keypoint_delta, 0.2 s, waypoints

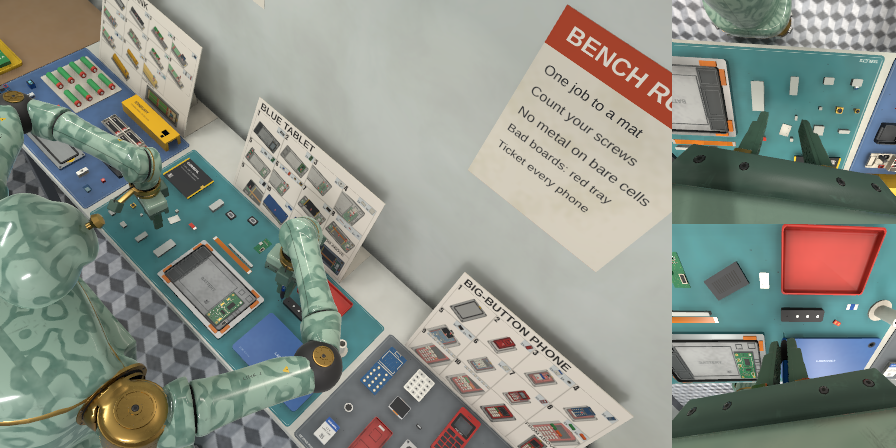R 59 1193 561, -8 99 -15, 87 0 -49, 11. L -278 1197 740, 0 100 0, -59 0 81, 43. Base. Camera 1282, 13 84 53, 99 -15 0

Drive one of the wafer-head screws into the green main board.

R503502502526500483512499511 L500500500 B500500500
